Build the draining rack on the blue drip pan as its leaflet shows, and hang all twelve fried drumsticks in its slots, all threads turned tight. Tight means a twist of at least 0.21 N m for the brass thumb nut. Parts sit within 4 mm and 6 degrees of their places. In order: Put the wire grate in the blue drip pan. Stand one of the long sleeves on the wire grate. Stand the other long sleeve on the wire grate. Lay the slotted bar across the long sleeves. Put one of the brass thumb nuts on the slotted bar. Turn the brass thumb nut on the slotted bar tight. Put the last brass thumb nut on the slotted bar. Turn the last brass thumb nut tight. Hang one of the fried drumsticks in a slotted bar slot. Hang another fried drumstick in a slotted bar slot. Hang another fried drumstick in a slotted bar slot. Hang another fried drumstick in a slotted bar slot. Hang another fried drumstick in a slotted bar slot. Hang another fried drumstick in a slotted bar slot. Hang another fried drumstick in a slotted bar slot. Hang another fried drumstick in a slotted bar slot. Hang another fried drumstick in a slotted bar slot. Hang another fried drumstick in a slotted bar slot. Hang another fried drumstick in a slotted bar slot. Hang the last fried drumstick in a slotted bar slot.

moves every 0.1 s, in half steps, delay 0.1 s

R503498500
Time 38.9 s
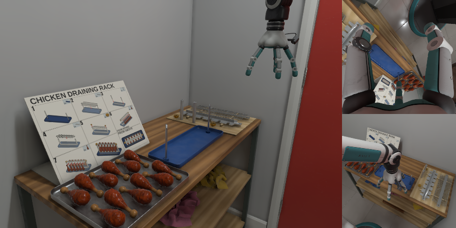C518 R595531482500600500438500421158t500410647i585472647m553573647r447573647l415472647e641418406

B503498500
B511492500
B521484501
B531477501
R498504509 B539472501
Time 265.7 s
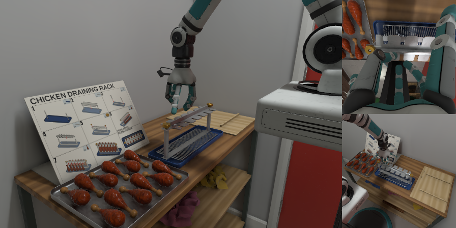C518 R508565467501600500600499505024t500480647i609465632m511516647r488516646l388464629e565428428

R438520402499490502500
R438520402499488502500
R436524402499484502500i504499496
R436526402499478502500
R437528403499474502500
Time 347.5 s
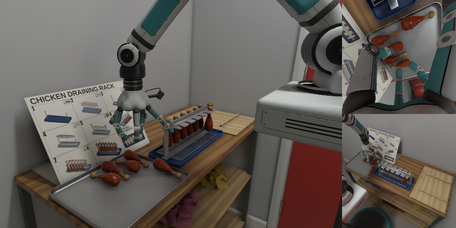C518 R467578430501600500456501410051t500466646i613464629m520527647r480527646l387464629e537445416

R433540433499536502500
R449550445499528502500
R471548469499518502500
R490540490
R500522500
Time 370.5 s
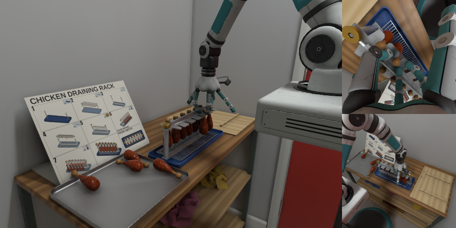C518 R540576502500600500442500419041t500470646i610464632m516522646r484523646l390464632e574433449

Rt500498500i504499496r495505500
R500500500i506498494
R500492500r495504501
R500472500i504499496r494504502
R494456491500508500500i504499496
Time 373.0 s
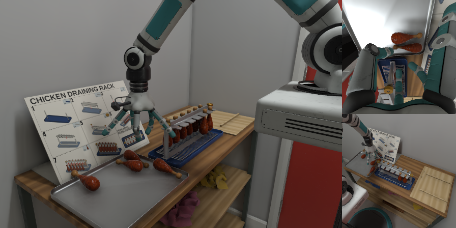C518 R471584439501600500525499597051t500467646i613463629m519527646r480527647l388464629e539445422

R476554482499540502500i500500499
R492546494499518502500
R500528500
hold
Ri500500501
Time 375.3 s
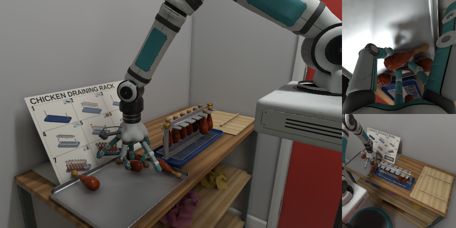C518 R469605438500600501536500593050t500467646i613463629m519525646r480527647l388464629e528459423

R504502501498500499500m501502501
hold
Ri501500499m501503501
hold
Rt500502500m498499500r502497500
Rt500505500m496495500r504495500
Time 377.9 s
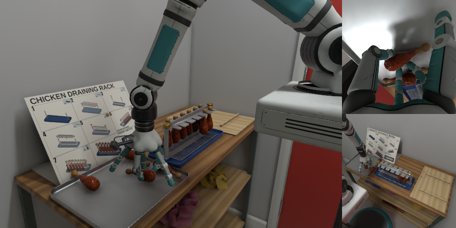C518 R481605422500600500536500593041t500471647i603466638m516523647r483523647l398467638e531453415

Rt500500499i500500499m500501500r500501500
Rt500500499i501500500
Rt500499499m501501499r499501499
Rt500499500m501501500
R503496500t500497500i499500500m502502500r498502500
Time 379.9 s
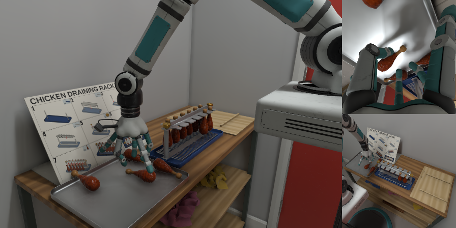C518 R468596430501600500565500576051t500466647i609465633m520527647r480527647l387463629e531454419

R496498505
hold
hold
R503518500t500503500m497497500r502497500
R501534498t500506500m495494500r504495500
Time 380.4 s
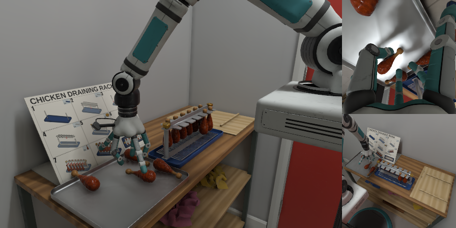C518 R467598430500600501567500574051t500467647i609465632m520527647r480527647l389464631e530455419

R501524498t500509500m494491500r506492500
Rt500511500m496495499r506491500
Rt500505500m496494499r503495500
R504500501t500503500m498498500
R503518500t500503498i502499498m497495498r502497498l499499499
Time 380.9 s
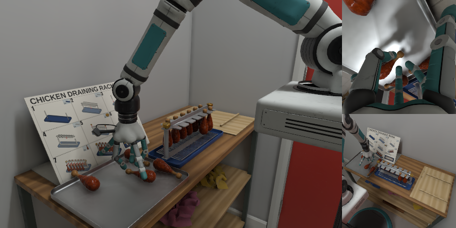C518 R467602430500600501567500574029t500478647i609465632m513518647r486518647l389464631e528457419

R502534501t500502500i503499497m499499500r502498500l498499498
R502534501t500502499m499498499r502498499l499499498
R503524500t500503499i501499499m498497499r502497499l501500501
Rt500500501i504499496m500500501r500500501l499500499
R503500500t500501500i503499497m499499500r501499500l498500498
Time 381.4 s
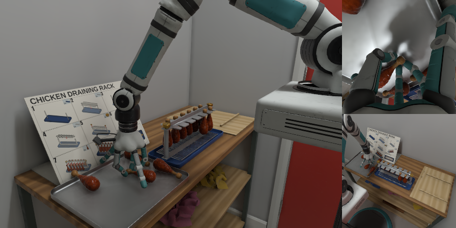C518 R467609430500600501567499574022t500481645i610464632m511515646r489515646l390464632e525463419

Rt500498501i504499496m501501501r499501501l497499497
Rt500499500l497499497
Rt500501500i503499497m499499500r501499500l497499497
Rt500504500m497496500r503496500l498499498
hold
Rt500504500m497496500r503496500
Rt500499500m500500499
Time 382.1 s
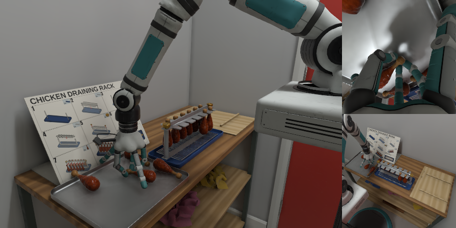C518 R467609430500600501567500574018t500482647i610464632m510514647r490513647l389464631e525462419

Rt500503498i502499498m498497498r502497498l499500499
Rt500506497i499500501m496495497r503496497l503501502
Rt500507497i496501503m497495497l505502505
R502494501i495502504r502497498l506502505
R503476500i495502504l504501503
R506452499i494502505l503501502
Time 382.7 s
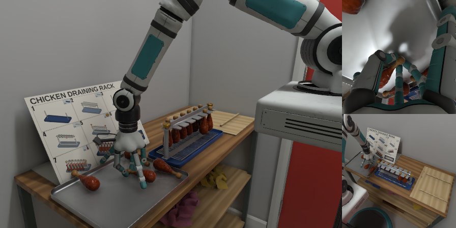C518 R467608430500600501567500574016t500483646i606466635m509513646r492512646l395466636e526461419

R511428496i494502504m498495498r501496498l504501503
R517412490l504502503
R518406489
R523404490498500499500i496501502m499494498r500498499
R538406493i495501503l502500501
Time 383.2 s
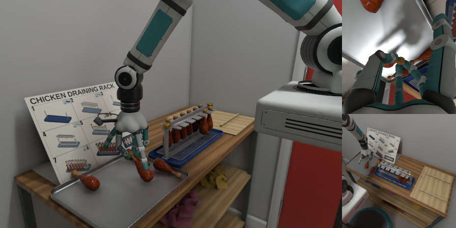C518 R471587428500600501567500574015t500483646i599468640m510514647r492510646l400468640e538445416

R557412500498504499500
R585438513500510500500i496501502m497494497r501499499l502500501
R605468526500512500500
R612486534498512499500l502501501
R611490542500514497500
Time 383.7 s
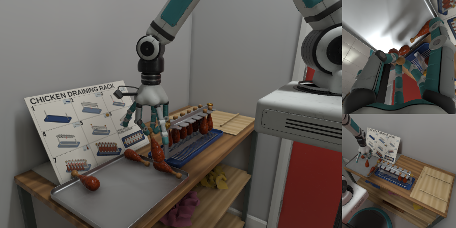C518 R494570432499600500573501569016t500483646i593469643m510513647r491511646l403468641e558429417

R605488553501516498500
R598486566501516498500l502501501
R589486578501514498500
R579484589500514500500r501500500l503501501
R570486594500512500500
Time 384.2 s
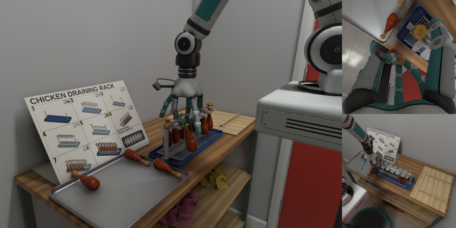C518 R518568449499600500581501559016t500483646i593470643m510513647r491511646l405469642e573423422

R566488599501508498500
R564496602501494498500
R562508601501480498500
R557524595501462498500
R547534585501450498500
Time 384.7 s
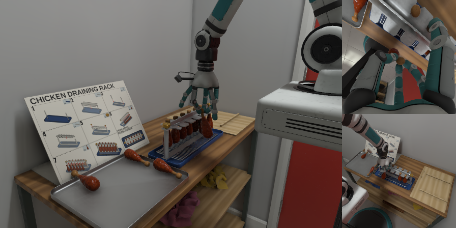C518 R535568476499600499578501563016t500484646i593469643m510513647r492512646l407470643e577425433

R527534565503458500500
R508528543503474500500
R500514520501488498500
Rm496494496
hold
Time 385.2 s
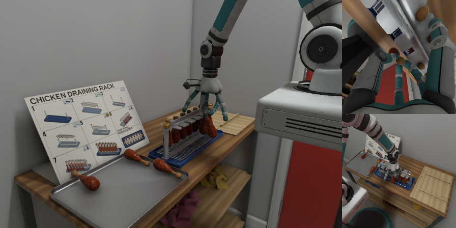C518 R539575489500600500558500581016t500484646i593469643m510513647r492512646l407470643e575429441

hold
hold
R502500501
R496498505i501500500m497495497r500501500l499499500
R487496510t500504498i503499499m498495498l497499499
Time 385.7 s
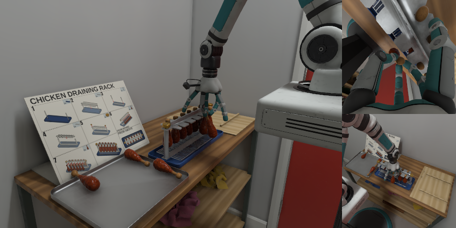C518 R539575489500600500558500581016t500484646i593469643m510513647r492512646l407470643e574429441

R480496513t500503498i504499498m498496498l495498498
R479496514t500502499i505499497r501498499l495498497
R480500513i505499497m498497498l495499497
R484506511i505498497l496499497
R491508508i504498497r500499500l496499497
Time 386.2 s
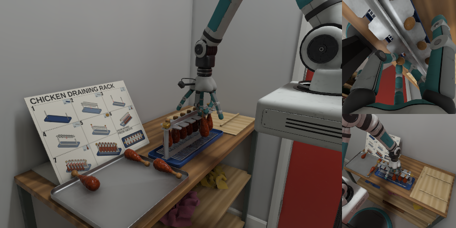C518 R533575492500600500558500581016t500483647i599468640m510514647r492511646l401468640e571432444

Ri503499497r499500501l496499497
Rm499497499r499500500
Rt500502499i503499498r501500500
Rl498499499
R501500498t500501499i501500500m499498499r501500500l499500500
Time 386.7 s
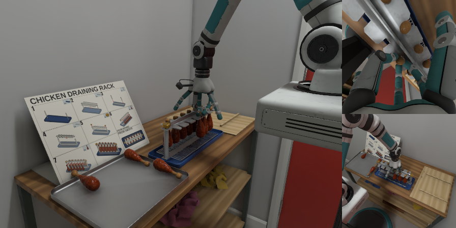C518 R533576493500600500558500581017t500483647i604466636m510514647r491511646l396467637e571432444

Rt500501500i498501501m499500500r499500500l501500501
Rt500499500m500501500
R503498500r499501500l501500500
Rt500499499m501501499r499502500l501500500
Rt500499499m501501499r498502500
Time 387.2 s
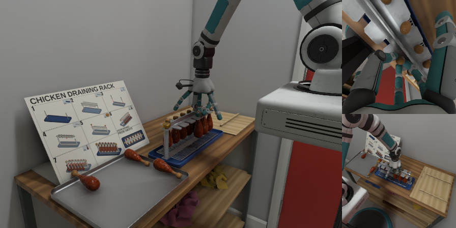C518 R532576493500600500558500581018t500481647i603467637m510515647r491512646l397467637e571432444

Rt500495500m503504500r496505500l499500499
Rt500492500i505498496m505507500r494508500l495498496
Rt500489500i507498495m507509500r493511500l492498494
Rt500489500i508497494m507509500r492511501
Rm508509501l494498495
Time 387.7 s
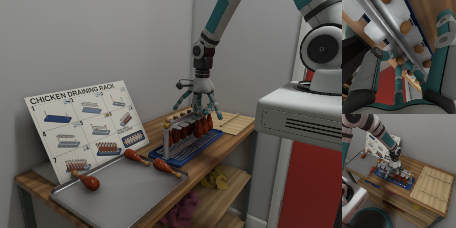C518 R533576493500600500558500581036t500472646i608465633m514521645r485521646l392465633e571432444

Ri504499497m508509501
Rm508508502r499502500
Rm509507502
R500486503m509506502
R500464503m510506503
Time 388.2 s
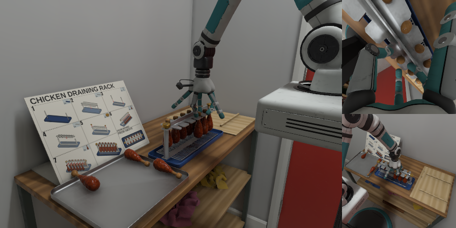C518 R533575493500600500558500581051t500466646i613464629m518528646r480527647l388464630e571432444

R483454490500496500500
R453460465500494500500m502500501
R428478446500492500500m496496499
R413496433500490500500m495496499
R407506428499488502500
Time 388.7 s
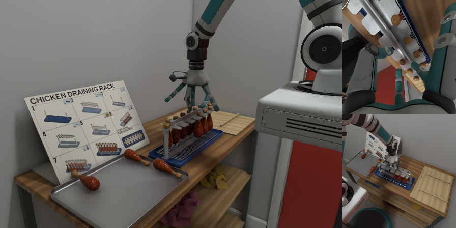C518 R521567484501600500554499584054t500466646i613464629m523530647r480527647l388464630e568429436

R409506425499484502500m498498500
R411506422499482502500
R413506420499480502500m499499500
R413508420499480502500
R413508420499480502500
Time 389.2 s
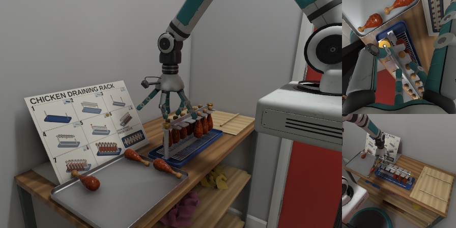C518 R495569463501600500540499592051t500466646i613464629m520527647r480527647l388464630e556433429

R415510420499482502500
R417514421499486502500
R417516421499492502500
R415520420499496502500
R417524421499500502500
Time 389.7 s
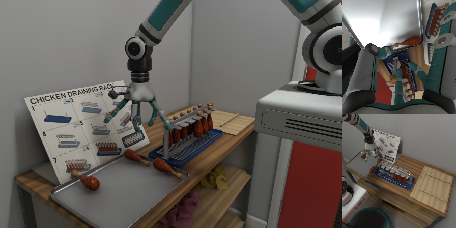C518 R469574438501600500528500596051t500466646i613464629m520527647r480527647l388464630e541442420

R419526422500504503500
R419528422500506503500
R420530420499508502500
R425536427499508502500
R437546438499508502500
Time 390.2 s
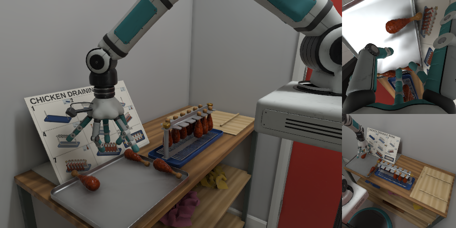C518 R446583416501600500533499594051t500466646i613464629m520527647r480527647l388464630e527458411

R457550458
R480548480
R496532495
R502512501
hold
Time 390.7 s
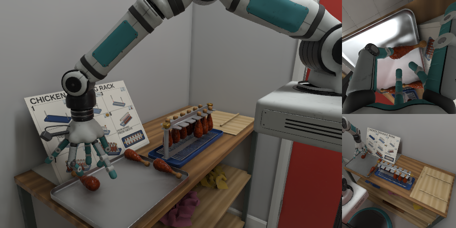C518 R440594410501600500535500594051t500466646i613464629m520527647r480527647l388463630e521469408

R504498501
hold
R503490502t500503500m497497500r502497500
R503474502t500506500m495494500r504494500
R503466502500498500500t500509500m494492500r506492500
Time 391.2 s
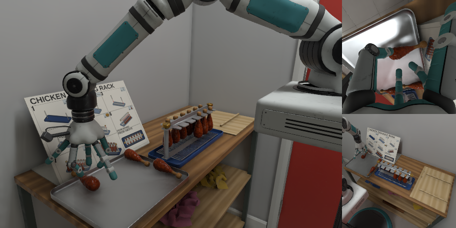C518 R440593410500600500535500594048t500468646i613464629m519526647r481526647l388463630e522467408

R503466502500496500500t500511500m497495500r506492500
R502474504t500505500m497495499r503496499
Rt500505500m497496500r503496500
Rt500502499m497496499r502497499l500500501
Rt500501500m499499500r501499500l499500499
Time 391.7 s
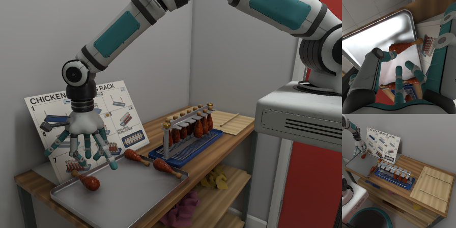C518 R440587411500600500534500594027t500479646i613464629m513517647r488517647l387463629e523464408

Rt500501500m499499500r501499500
Rt500504499i498500501m498497499r502497499l502501502
Rt500501500i500499500m500499500r501500500l499499498
R501508498r500501500
R501526498t500498501l496499496
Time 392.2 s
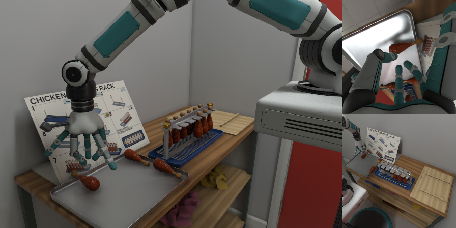C518 R440587411500600500534500594022t500481646i612463630m511515646r489515646l390464632e523465408

R501540498500502500500m500501500l498500498
R503544500
R503538500l498499498
R503528502l498499498
R503516502l495498495
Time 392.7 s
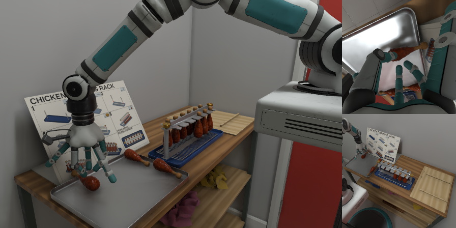C518 R440599410501600500534500594025t500480647i613463629m512516646r488517646l392465634e519472408

R503506500l496499496
hold
Rl498499498
hold
R502496501t500504500m498498500r501497500l495498496
Rt500505500m498496500r502496500
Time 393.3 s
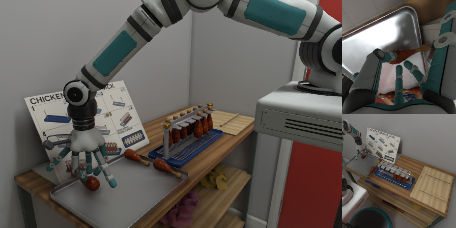C518 R440600410500600500534500594025t500480647i613463629m512516646r488517646l392465634e519472408

Rt500505500m498496500
Rt500505500m497496500r503496500
Rt500505500m497496500r503496500
Rt500505500m500501500r503496500
Rt500502499m499498499r501499499
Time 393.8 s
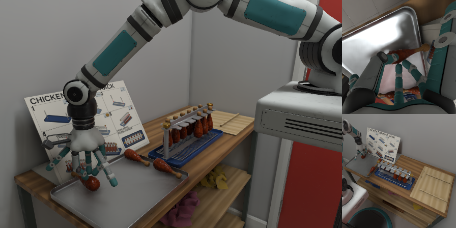C518 R439599410500600500534500594014t500486647i613463629m509512647r491512647l387463629e519472408

Rt500504497i498501502m498497498r502498498l503501503
Rt500503497i496502503l506502505
Ri495502504
R499498494i495502504l506502505
R489498482i495502504l505502504
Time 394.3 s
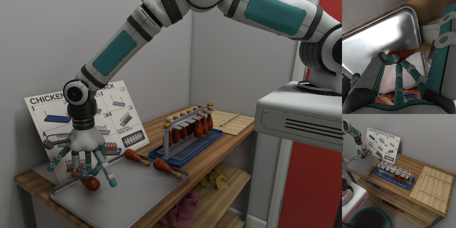C518 R439599410500600500534500594010t500488646i608465633m507510646r492512647l393465634e519473408

R481498471l505502504
R478498466i496501503
R478498466i497501503
R481498468
R488498479
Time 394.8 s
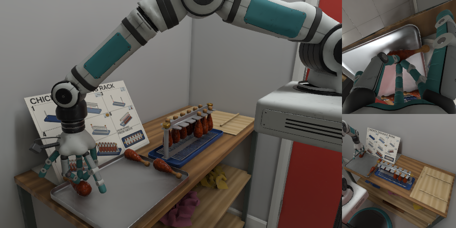C518 R433599401501600500534500594009t500489645i603466637m507510645r492512646l398467638e517478404

Ri500500499
Ri502499498
Ri502499499
Ri499500501
Rt500499500i499501501m500501500
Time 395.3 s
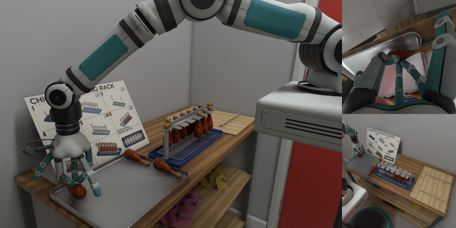C518 R433599400500600500534500594009t500489645i603466638m507510645r492512646l398467638e517479403

Rt500496501i503499498m502503501r499501500l495498497
Rt500492501i508497493m504506501r497504500l491497493
Rt500491501i509497493m504506501r496505500l490497492
Rt500494501i507498494
hold
R502496501m501501500
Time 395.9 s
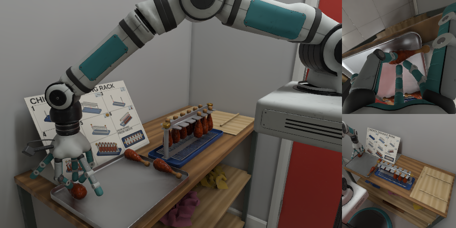C518 R433599400500600500534500594024t500480646i612464630m511516647r489516646l388464630e517479403

hold
R499486502
R495470504
R490456507500504503500
R483452512500508500500
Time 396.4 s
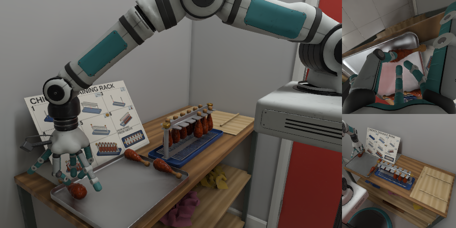C518 R430593401500600500536500593025t500480647i613463629m512516646r488517646l387464629e518476403

R472464521500522500500
R456488529500540500500
R455502531500544500500
R464506525500536500500
R478502513502524501500
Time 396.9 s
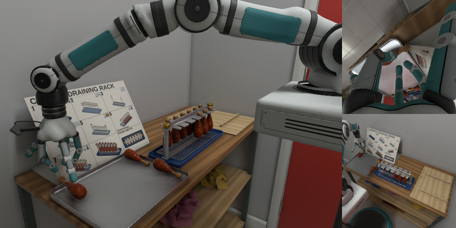C518 R420591408501600500562500578025t500480647i613463629m512516646r488517646l387464629e514488407

R494500505
R502498501499502502500
hold
hold
R508516506500496500500
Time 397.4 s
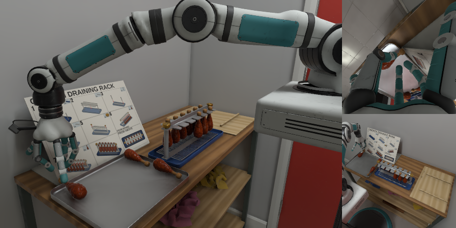C518 R419591408500600500566500575025t500480647i613463629m512516646r488517646l387464629e514491407

R512538511500494500500
R510548510
R506548505
R504538501
R503528500
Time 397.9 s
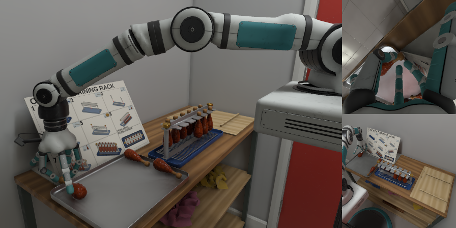C518 R420603410500600500564500577025t500480647i613463629m512516646r488517646l387464629e513498408

R503512500
hold
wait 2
Rt500504500m498498500r501498500
Rt500505500m497496500r502496500
Rt500505500
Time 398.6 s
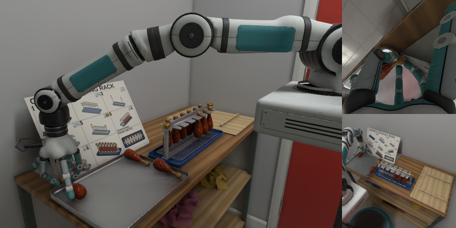C518 R420605410500600500564500577022t500481647i613463629m511516647r489516646l387464629e513499408

Rt500500499m501500500r503496500
Rt500500499m501500499r503496500
Rr503496500
Rr502498500
Rt500504498i499500501m498497499r501498498l501500500
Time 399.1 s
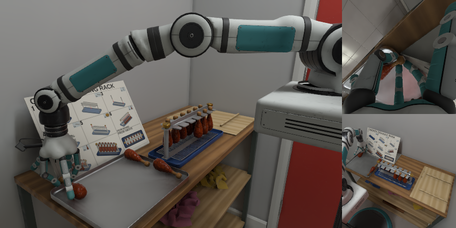C518 R420605410500600500564500577018t500482647i613463629m511515646r492511647l387464629e513499408

Rt500507497i496501503m496495498r502497497l504501503
Ri493502506m497495498l506502505
Rl506502505
Ri494502505l506502505
R504486501i494502505r501496498l506502505
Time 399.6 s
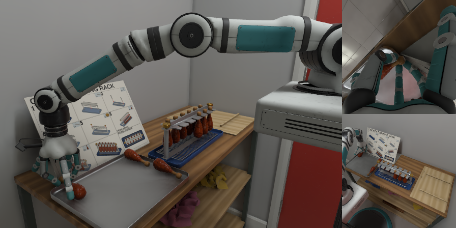C518 R420605410500600500564500577016t500483646i606465635m510515646r492511646l394466635e513499408

R504464501i494502505l506502504
R508440496i495502504l506502504
R517422490i498501501l506502504
R522408487i501500499r501498499l507502504
R524404485
